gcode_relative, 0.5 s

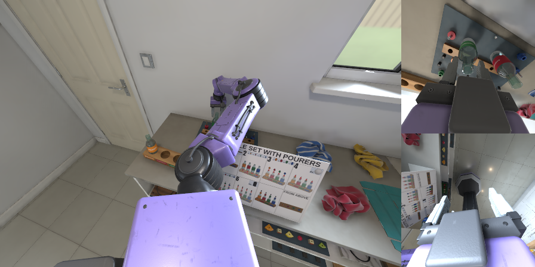R 483 -73 433, 0 0 -100, 0 -100 0, 94. L 227 777 156, 0 0 -100, 99 -13 0, 46. Base. Head 85 46. Camera 57 80 703, 6 70 -72, 100 -9 0

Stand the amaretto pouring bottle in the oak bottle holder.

T2 G91 G1 X0.0 Y-0.7 Z0.5 A0.0 B0.0 C0.0 S15.4
